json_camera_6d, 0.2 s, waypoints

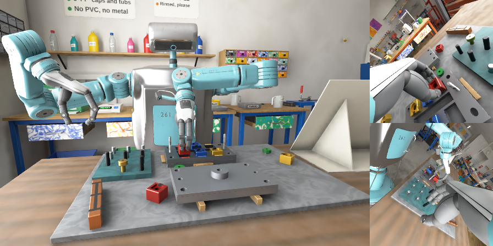R -303 -9 567, 0 98 19, 100 -2 9, 41, tips 15 19 124, 24 75 125, 6 75 125. L -3 65 611, 1 98 17, -18 -17 97, 28, tips 15 -25 124, 24 -69 125, 7 -69 126. Base. Camera 1136, 0 -98 -19
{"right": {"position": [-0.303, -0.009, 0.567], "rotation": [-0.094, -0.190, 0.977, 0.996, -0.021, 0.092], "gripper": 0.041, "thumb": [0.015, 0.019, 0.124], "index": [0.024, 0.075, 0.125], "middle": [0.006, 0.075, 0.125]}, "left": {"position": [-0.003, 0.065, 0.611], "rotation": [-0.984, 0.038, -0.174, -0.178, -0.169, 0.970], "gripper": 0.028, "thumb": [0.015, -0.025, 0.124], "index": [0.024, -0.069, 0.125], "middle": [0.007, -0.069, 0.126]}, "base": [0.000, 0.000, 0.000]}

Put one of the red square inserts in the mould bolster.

{"right": {"position": [-0.303, -0.009, 0.567], "rotation": [-0.094, -0.190, 0.977, 0.996, -0.021, 0.092], "gripper": 0.041, "thumb": [0.015, 0.018, 0.124], "index": [0.024, 0.076, 0.125], "middle": [0.006, 0.075, 0.125]}, "left": {"position": [-0.003, 0.068, 0.612], "rotation": [-0.985, 0.048, -0.167, -0.173, -0.161, 0.972], "gripper": 0.013, "thumb": [0.018, -0.058, 0.112], "index": [0.022, -0.052, 0.120], "middle": [0.006, -0.051, 0.118]}, "base": [0.000, 0.000, 0.000]}
